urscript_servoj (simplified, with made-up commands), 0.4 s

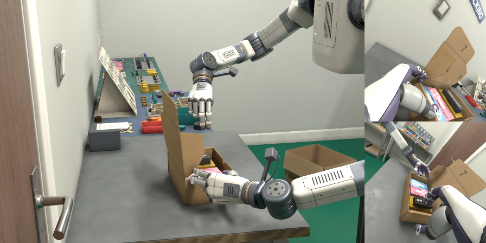R joints 33 53 -54 108 92 -48 -47, 443 -127 140, 2 23 -97, 21 95 23, 52, tips 15 14 124, 24 81 125, 6 80 125, -10 40 66, -22 40 57. L joints -8 28 -16 86 139 -34 -42, 468 143 84, 16 -97 -18, -98 -13 -15, 66, tips 20 -9 123, 24 -89 126, 6 -89 126, -10 -40 66, -21 -39 60. Torso joints 810. Base. Camera 644 1303 582, -8 -95 -28, -100 9 -2
right: servoj([0.5725, 0.9260, -0.9388, 1.8815, 1.6088, -0.8394, -0.8182])
right: rq_move(117)
right: set_thumb([0.015, 0.014, 0.124])
right: set_index([0.024, 0.081, 0.125])
right: set_middle([0.006, 0.080, 0.125])
right: set_ring([-0.010, 0.040, 0.066])
right: set_little([-0.022, 0.040, 0.057])
left: servoj([-0.1373, 0.4927, -0.2842, 1.5033, 2.4214, -0.5939, -0.7339])
left: rq_move(81)
left: set_thumb([0.020, -0.009, 0.123])
left: set_index([0.024, -0.089, 0.126])
left: set_middle([0.006, -0.089, 0.126])
left: set_ring([-0.010, -0.040, 0.066])
left: set_little([-0.021, -0.039, 0.060])
set_torso([0.810])
set_base([0.000, 0.000, 0.0000])

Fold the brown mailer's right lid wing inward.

right: servoj([0.4592, 0.9274, -0.7261, 1.5665, 2.1704, -0.9454, -0.9953])
right: set_thumb([0.015, 0.013, 0.124])
right: set_middle([0.006, 0.081, 0.125])
right: set_ring([-0.010, 0.041, 0.066])
right: set_little([-0.022, 0.040, 0.058])
left: servoj([-0.1250, 0.4876, -0.2955, 1.4670, 2.4100, -0.6076, -0.7457])
left: rq_move(41)
left: set_thumb([0.009, 0.005, 0.120])
left: set_index([0.025, -0.088, 0.126])
left: set_middle([0.002, -0.094, 0.126])
set_torso([0.809])
